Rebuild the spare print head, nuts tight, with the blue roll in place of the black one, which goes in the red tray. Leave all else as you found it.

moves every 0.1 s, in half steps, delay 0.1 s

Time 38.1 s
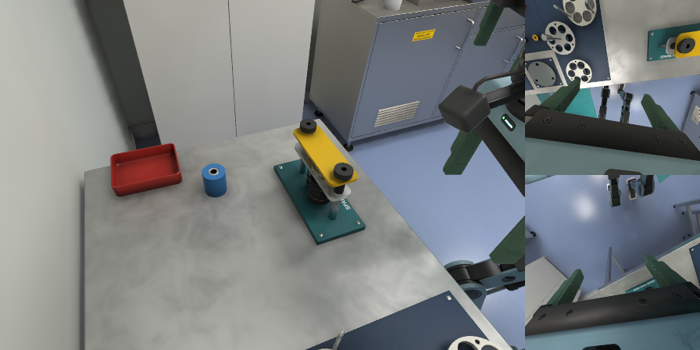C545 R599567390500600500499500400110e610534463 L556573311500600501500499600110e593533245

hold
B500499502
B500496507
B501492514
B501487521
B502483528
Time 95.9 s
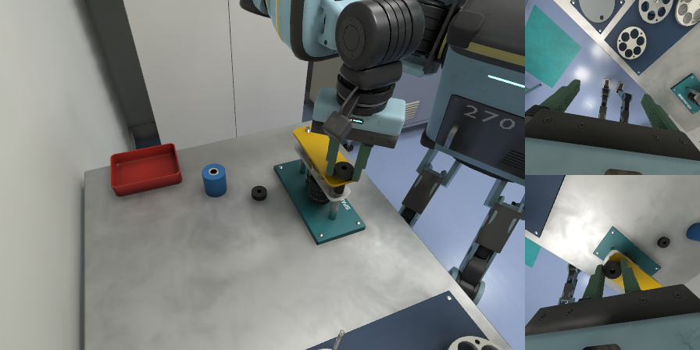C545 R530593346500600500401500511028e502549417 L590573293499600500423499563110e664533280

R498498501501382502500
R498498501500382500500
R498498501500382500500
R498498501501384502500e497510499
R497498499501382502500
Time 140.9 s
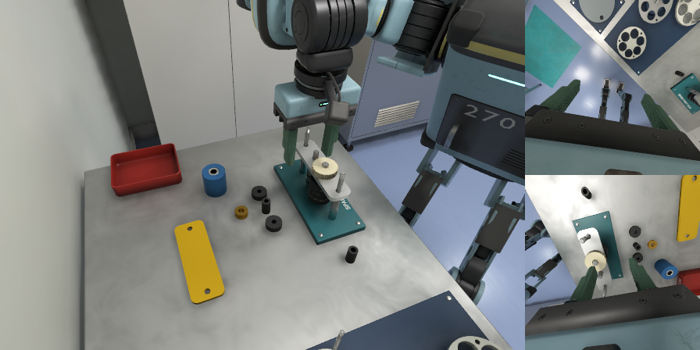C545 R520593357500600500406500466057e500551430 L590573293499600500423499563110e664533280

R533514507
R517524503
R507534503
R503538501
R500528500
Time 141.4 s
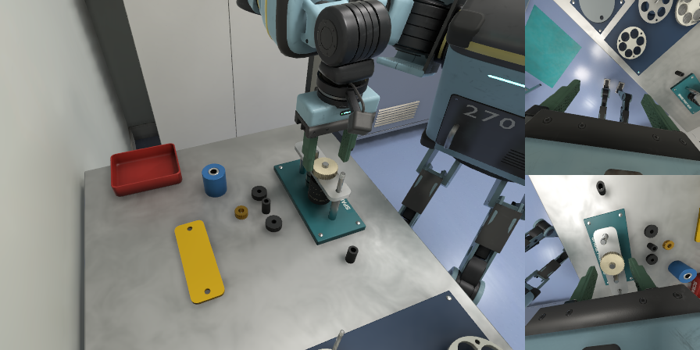C545 R526600358500600500406500466057e499552430 L590573293499600500423499563110e664533280

R500514500
R500504500
R500502500
R500500500499500498460
R500500500499500498460
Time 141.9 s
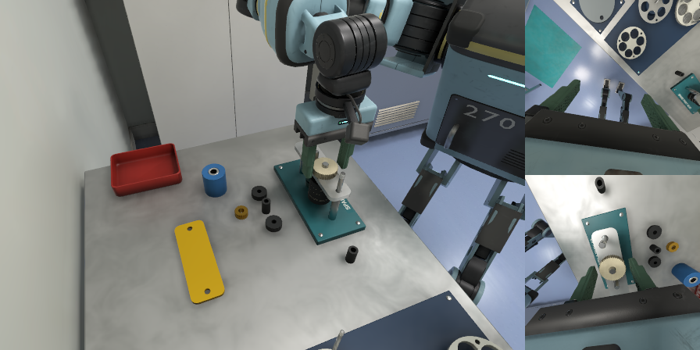C545 R526602358500600500406500466048e499553430 L590573293499600500423499563110e664533280

R500500500500500500460
R500500500500500500490
R500500500500500500490
R500500500500500500490
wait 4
R500492500
R500480500
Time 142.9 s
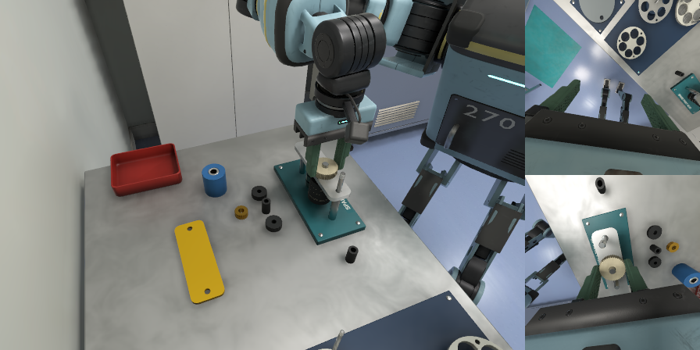C545 R526601358501600500406500466042e499553430 L590573293499600500423499563110e664533280

R499458498
R497440495
R492440484
R483456471e508476476
R468480452e508484461
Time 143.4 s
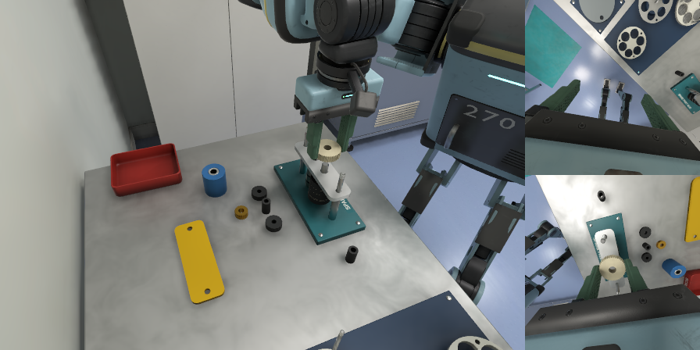C545 R524588355501600500406501466042e501548427 L590573293499600500423499563110e664533280

R459504436e507496450
R455534429
R454556427
R458568434499500503500
R464574442
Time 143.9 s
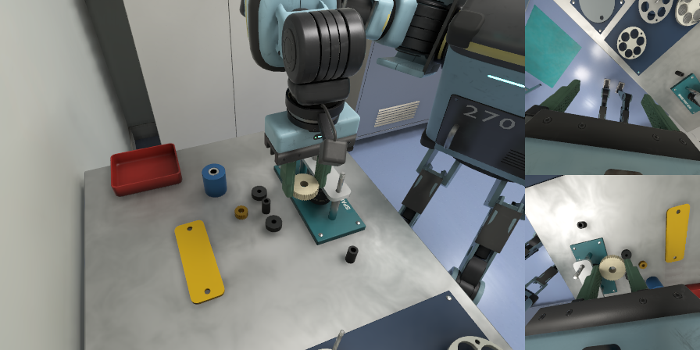C545 R512598336501600501406501466042e502551412 L590573293499600500423499563110e664533280

R473576460
R486576478
R494574492
R499566498e496522498
R500552500
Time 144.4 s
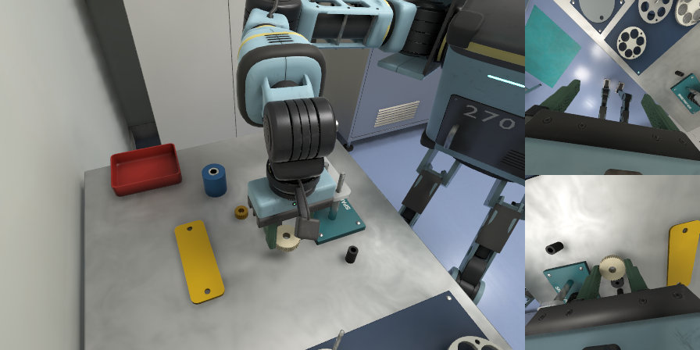C545 R508618330500600500406500466042e502560407 L590573293499600500423499563110e664533280

R500538500
R501522502
R501512502
R501506502500498500500
hold
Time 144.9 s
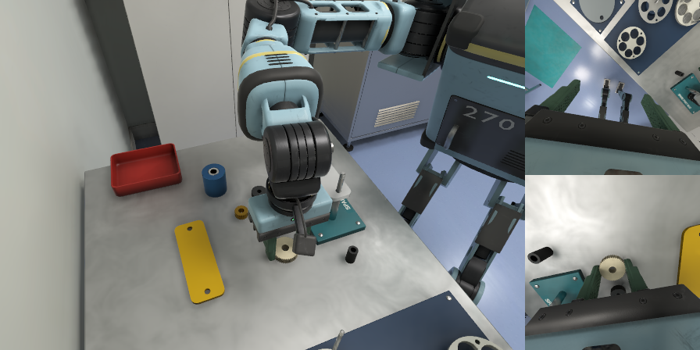C545 R508623330500600500406500466042e502562407 L590573293499600500423499563110e664533280

hold
R500504500500500500515
R500502500
hold
hold
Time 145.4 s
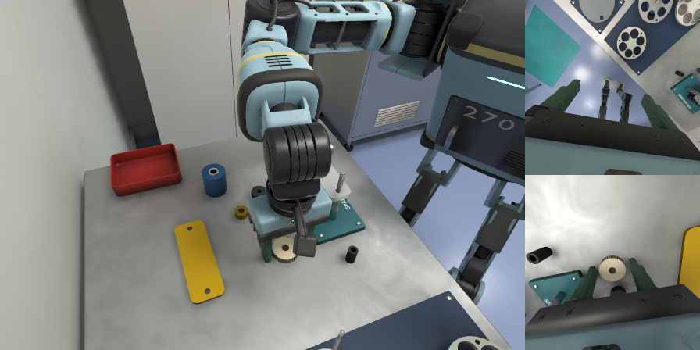C545 R508623330500600500406500466057e502562407 L590573293499600500423499563110e664533280

hold
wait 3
R500492500
R500480500500500500497
R500458500
R500436500
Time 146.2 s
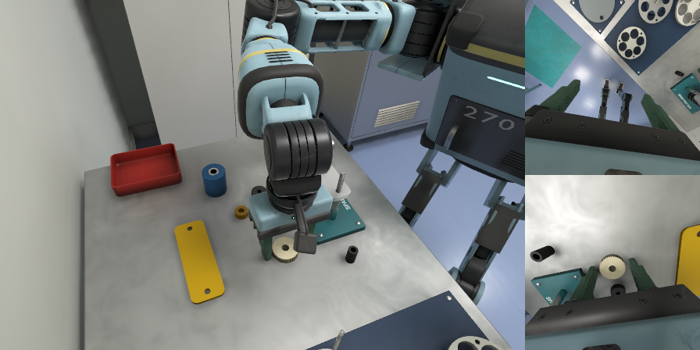C545 R508621330500600500406500466056e502562407 L590573293499600500423499563110e664533280

R502420503
R508416512
R516414531
R526416550e497460543
R533428564e497460553
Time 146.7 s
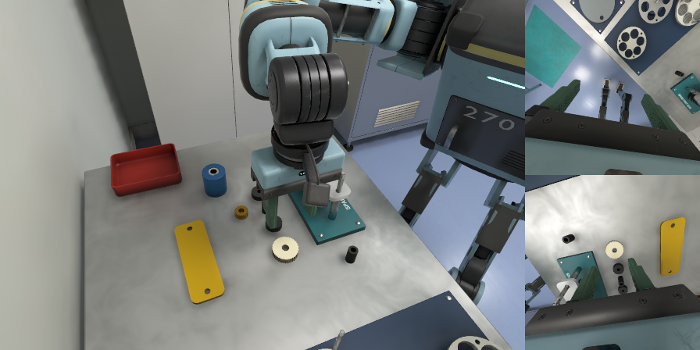C545 R511598335500600500406500465054e502551413 L590573293499600500423499563110e664533280

R539444573
R541470576502502499500
R540490574
R533512564
R527526552
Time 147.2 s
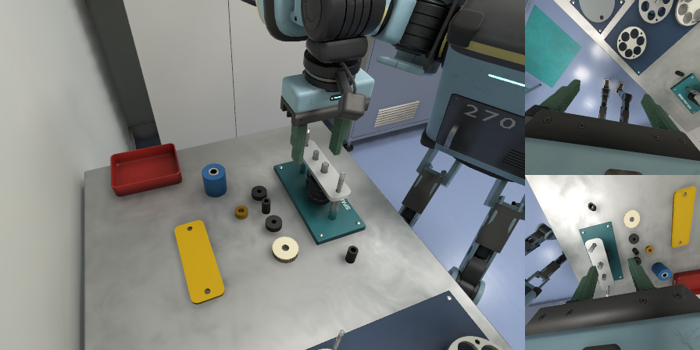C545 R521588355499600500406499466054e500548429 L590573293499600500423499563110e664533280

R517546532
R508560516
R504560507e495518511
R503550501
R500532500
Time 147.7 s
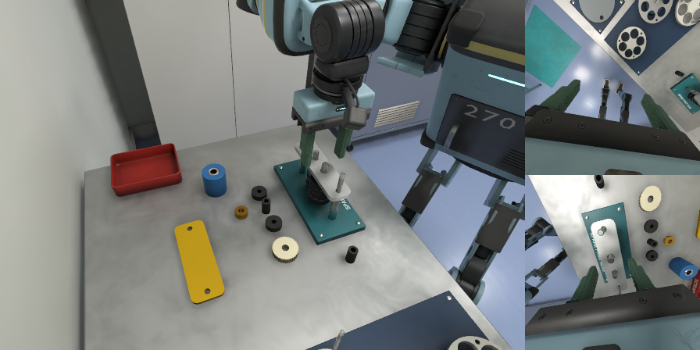C545 R524601361500600500406500466054e499553433 L589573293499600500423499563110e664533280

R500516500499498498500
hold
R500502500500500500500
hold
R500500500500500500460
R500500500500500500460
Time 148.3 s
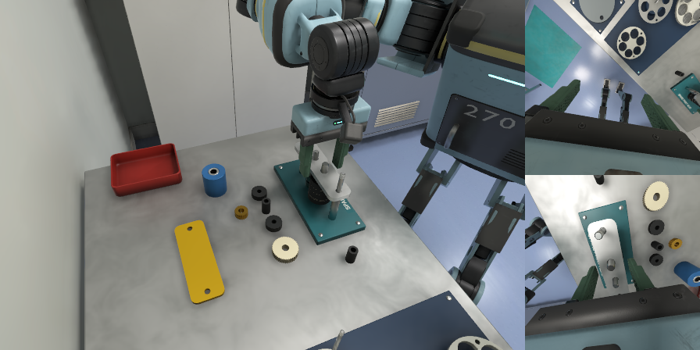C545 R525605361500600500406500466054e499555434 L590573293499600500423499563110e664533280

R500500500500500500460
R500500500500500500490
R500500500500500500490
R500500500500500500490
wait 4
R500492500
R500482500
R500460500
